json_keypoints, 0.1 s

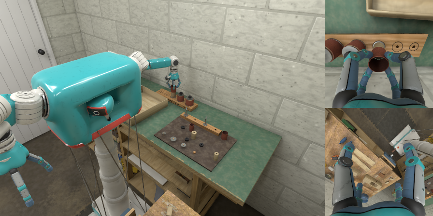R 298 -379 454, 1 -9 -100, 2 100 -9, 126, tips 0 -73 123, 72 0 123, 0 72 123, -72 0 123. L -92 739 126, 0 0 -100, -72 -70 0, 38, tips 0 26 122, 26 0 122, 0 -26 123, -25 0 123. Base. Camera 775 -360 901, -55 61 -58, 75 66 -1
{"right": {"points": [296.7, -368.4, 573.8, 296.2, -451.7, 460.7, 299.4, -306.2, 447.9], "thumb": [0.0, -72.6, 123.2], "index": [72.5, 0.0, 123.2], "middle": [0.0, 72.4, 123.3], "ring": [-72.4, 0.0, 123.3]}, "left": {"points": [-92.2, 739.5, 246.2, -112.8, 719.3, 126.2, -71.3, 759.6, 126.2], "thumb": [0.0, 25.5, 122.4], "index": [26.0, 0.0, 122.3], "middle": [0.0, -25.7, 122.5], "ring": [-24.7, 0.0, 122.7]}, "base": [0.0, 0.0, 0.000]}

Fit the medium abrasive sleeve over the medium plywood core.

{"right": {"points": [297.1, -368.5, 573.7, 296.5, -451.8, 460.6, 299.7, -306.3, 447.7]}, "left": {"points": [-92.7, 738.9, 241.4, -107.9, 724.0, 121.3, -77.2, 753.9, 121.4], "thumb": [0.0, 12.8, 117.2], "index": [6.3, 0.0, 113.8], "middle": [0.0, -6.4, 114.2], "ring": [-4.8, 0.0, 113.7]}, "base": [0.1, 0.0, 0.000]}
